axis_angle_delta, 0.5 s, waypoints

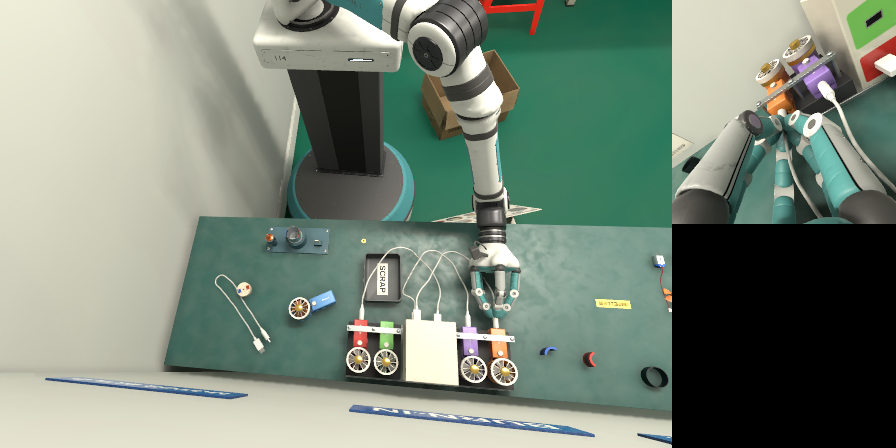R 615 479 847, 98 9 -17, -17 -1 -99, 1, tips 0 -9 146, 9 -2 147, 5 7 147, -4 6 146, -8 -2 147. Base. Camera 775 255 1681, -36 -18 -92, -16 98 -13

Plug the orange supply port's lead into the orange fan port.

position: 0.9 0.2 0.1; rotation: -0.60 0.70 0.38 0.2; gripper: 0.0; thumb: 0.0 0.5 -0.2; index: -0.9 0.3 -0.5; middle: -0.5 -0.7 -0.5; ring: 0.4 -0.6 -0.4; little: 1.0 0.3 -0.5
